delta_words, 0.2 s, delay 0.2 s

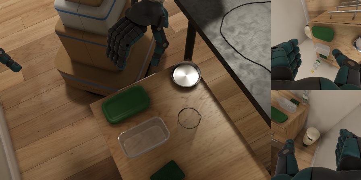R -515 698 411, 41 55 -73, -64 -41 -66, 156, tips 0 -96 181, 43 93 184, 14 93 184, -14 93 184, -43 93 184. L -61 737 481, -34 74 -58, 80 55 23, 120, tips 0 74 180, 43 -71 184, 14 -71 184, -14 -71 184, -43 -71 184. Camera 934, -8 89 45, 100 9 0

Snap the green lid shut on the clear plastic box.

R right 0 tipaway 0 L left 20 down 29 near 11 tipaway 12 ccw 14 tipleft 9 open 1t500501500i500500500m500500500r500500500l500500500
